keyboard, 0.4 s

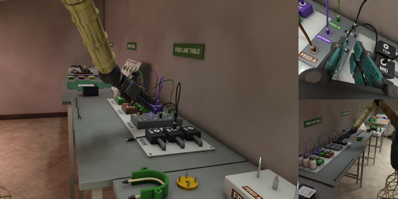R 6 254 1049, 67 61 42, 53 0 -85, 20. Camera 378, 1 22 98, 100 -4 0

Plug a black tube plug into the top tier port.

> a18 r10 s25 k8 e1 j12
